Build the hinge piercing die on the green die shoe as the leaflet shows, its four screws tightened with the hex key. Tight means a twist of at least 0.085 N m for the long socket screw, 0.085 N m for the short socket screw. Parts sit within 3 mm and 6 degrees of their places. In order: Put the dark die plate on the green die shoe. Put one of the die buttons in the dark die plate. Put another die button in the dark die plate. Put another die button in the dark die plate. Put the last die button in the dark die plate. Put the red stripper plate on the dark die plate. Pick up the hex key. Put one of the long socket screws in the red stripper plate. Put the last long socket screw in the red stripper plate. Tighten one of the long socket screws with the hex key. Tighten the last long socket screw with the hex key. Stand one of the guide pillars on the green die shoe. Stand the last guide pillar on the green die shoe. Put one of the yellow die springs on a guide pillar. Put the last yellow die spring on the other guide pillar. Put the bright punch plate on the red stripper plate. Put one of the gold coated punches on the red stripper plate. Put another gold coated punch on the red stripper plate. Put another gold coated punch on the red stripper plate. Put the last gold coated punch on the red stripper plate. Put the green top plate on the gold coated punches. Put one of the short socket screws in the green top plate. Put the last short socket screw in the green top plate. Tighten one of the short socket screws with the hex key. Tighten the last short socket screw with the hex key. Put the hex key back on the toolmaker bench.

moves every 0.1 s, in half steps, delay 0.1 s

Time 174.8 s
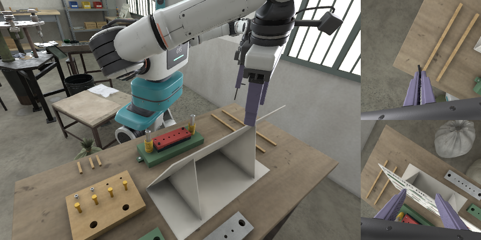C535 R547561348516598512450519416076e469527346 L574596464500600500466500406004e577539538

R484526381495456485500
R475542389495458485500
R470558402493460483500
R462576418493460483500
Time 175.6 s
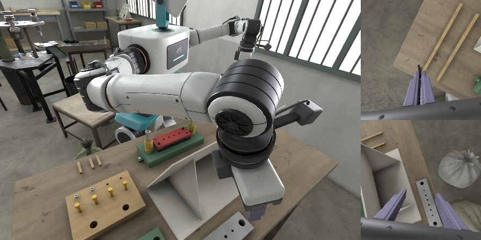C535 R534588306530593522518517403076e460543339 L574596463500600500466500406004e577539538

R468616482490460481500e452546493
R475614488490462481500e463536497
R484606493490466481500
R491584498493474485500
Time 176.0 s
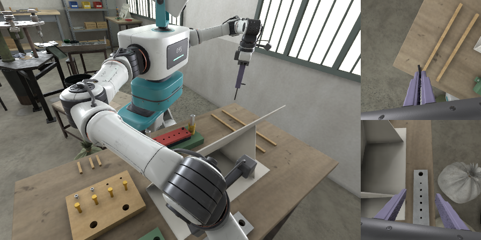C535 R528610303535590525544508411076e450553338 L574596463500600500466500406004e577539538

R496558499494482491500
R500528500497490494500
hold
hold
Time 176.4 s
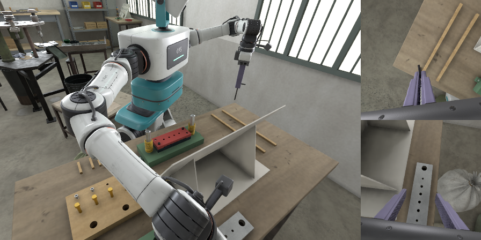C535 R527624302539588527557500418076e449558338 L574596463500600500466500406004e577539538

hold
R500520498500502502500
R498540498
R498544500
R500538500
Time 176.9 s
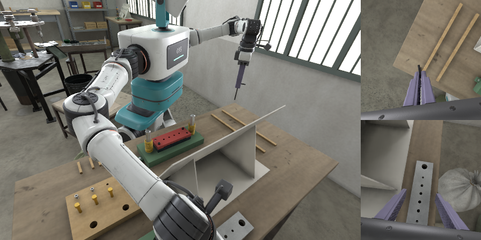C535 R527628302538588527557501418076e449559338 L574596464500600500466500406004e577539538

R500522500
hold
hold
R500500500500502500460
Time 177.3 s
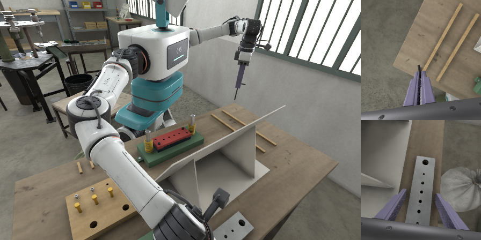C535 R527633302538588527557500418076e450561338 L574596463500600500466500406004e577539538

R500500500500500500460
R500500500500500500460
hold
R500500500500500500460
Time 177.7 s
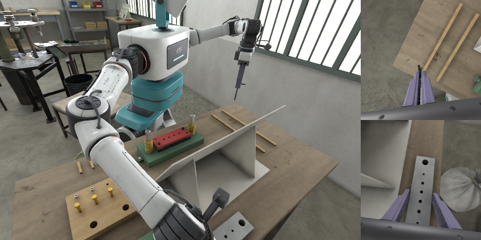C535 R527633302539588527556500417055e450561338 L574596463500600500466500406004e577539538

R500500500500500500490
R500496500500500500490
R500478500500500500490
R500452500
R504418499
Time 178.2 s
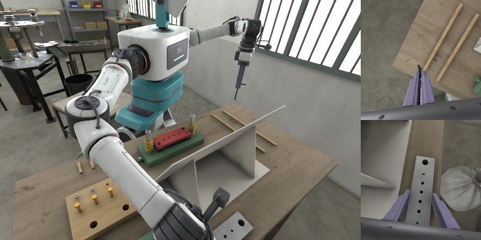C535 R526632302537589527556501417056e449561338 L574596463499600500466500406004e577539538

R507404497
R507412493
R506436491
R505466493
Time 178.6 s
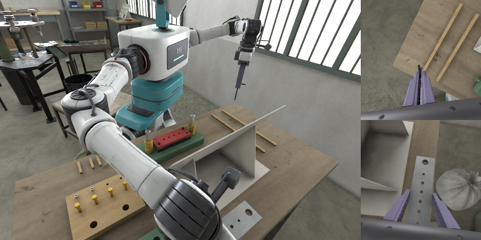C535 R528616301538589526556501417056e450556338 L574596463500600500466500406004e577539538

hold
R500490502
hold
hold
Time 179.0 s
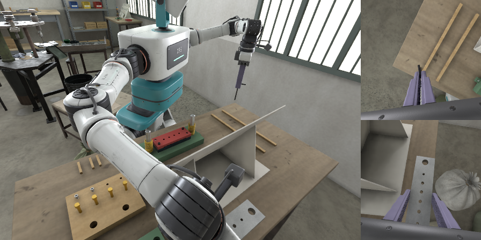C535 R528614300538589527556501417056e451556338 L574596463500600500466500406004e577539538

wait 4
R498488502
hold
hold
hold
B500500497
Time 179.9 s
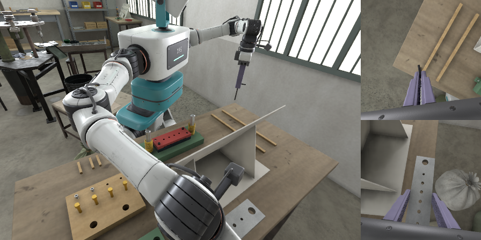C535 R528614300538589527556500417056e451555338 L574596463500600500466500406004e577539538

B501500488
B501500476
R496492499 B502500463
L498498500 B503500452
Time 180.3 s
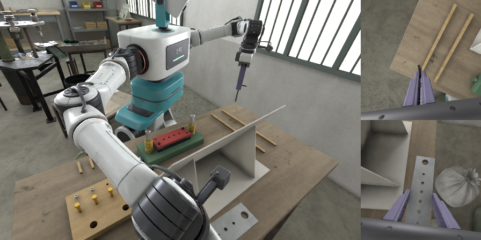C535 R522614298539589525553500415056e446555338 L574596459499600500463500407004e580539534

R494490499 B503500443
L498500500 B503500435
L498500500 B504500429
B504499426
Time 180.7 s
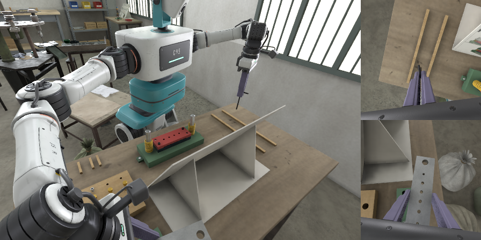C535 R492614290543589518538500408056e424556343 L571596440499600501447500415004e589539513

B504499425
R498490502 B504500426
B504500430
B504500435
